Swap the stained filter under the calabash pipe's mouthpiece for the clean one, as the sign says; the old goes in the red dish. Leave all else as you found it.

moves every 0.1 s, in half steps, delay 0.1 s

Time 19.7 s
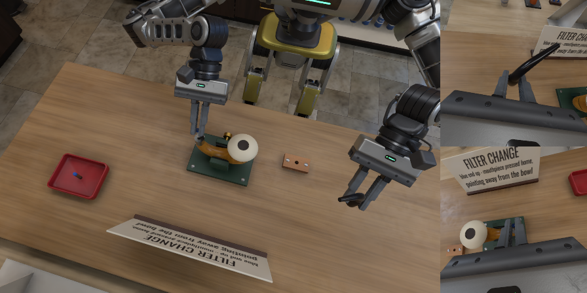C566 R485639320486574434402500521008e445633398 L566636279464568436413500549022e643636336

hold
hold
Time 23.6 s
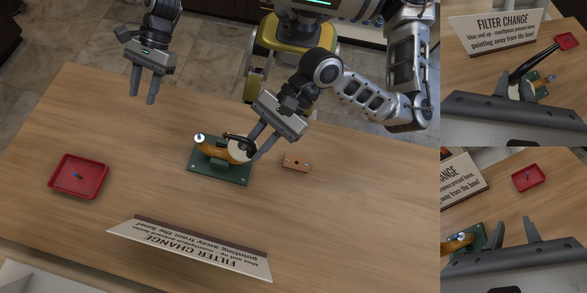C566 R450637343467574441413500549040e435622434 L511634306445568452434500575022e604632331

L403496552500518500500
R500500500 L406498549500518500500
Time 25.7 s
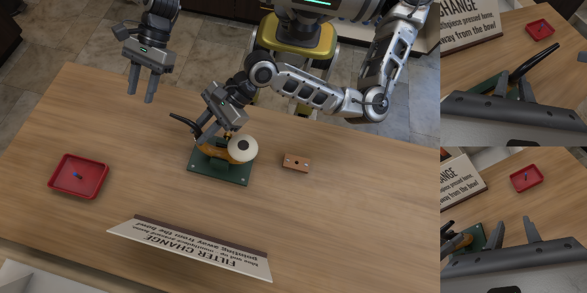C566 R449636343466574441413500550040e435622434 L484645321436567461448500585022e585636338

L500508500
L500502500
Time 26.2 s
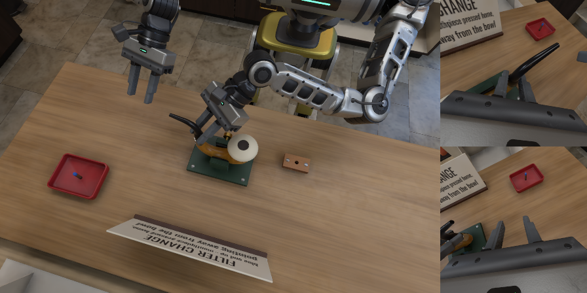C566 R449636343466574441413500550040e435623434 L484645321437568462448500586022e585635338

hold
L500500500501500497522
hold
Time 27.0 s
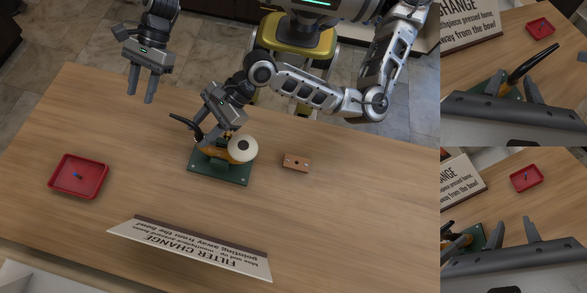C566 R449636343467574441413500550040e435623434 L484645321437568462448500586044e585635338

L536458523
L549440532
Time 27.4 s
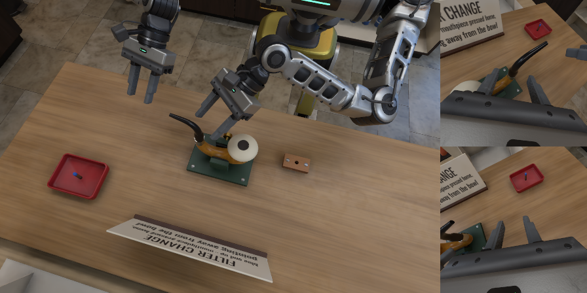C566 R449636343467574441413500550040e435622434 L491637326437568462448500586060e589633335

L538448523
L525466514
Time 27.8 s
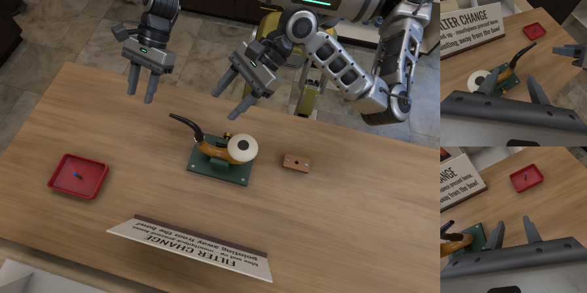C566 R449636343466574441413500550040e435622434 L500626331437568462448500586060e592628333

hold
hold
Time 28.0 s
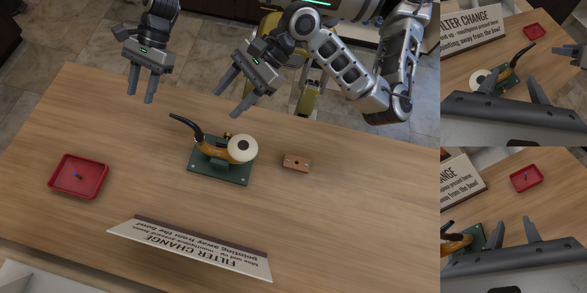C566 R449636343466574441413500550040e435622434 L500625331437568462448500586060e592627333

hold
hold
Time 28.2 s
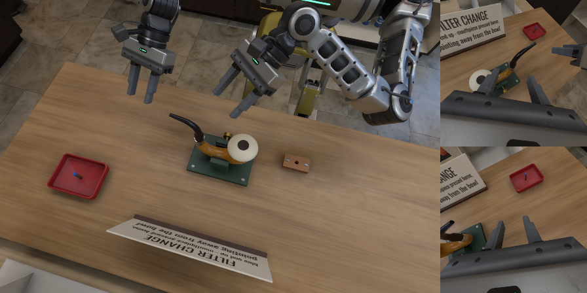C566 R449636343466574441413500550040e435622434 L500625331437568462448500586060e592627333

hold
hold
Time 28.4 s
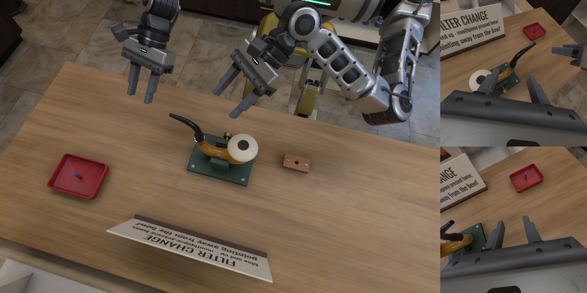C566 R449636343466574441413500550040e435622434 L500625331437568462448500586060e592627333

hold
hold
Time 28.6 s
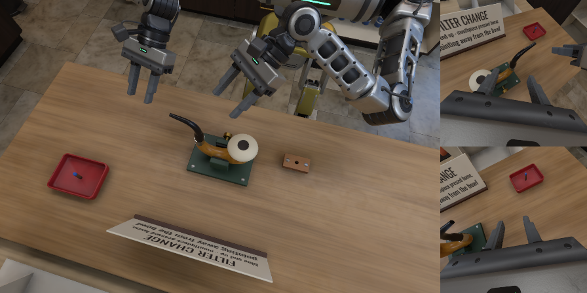C566 R449636343466574441413500550040e435622434 L500625331437568462448500586060e592627333

done
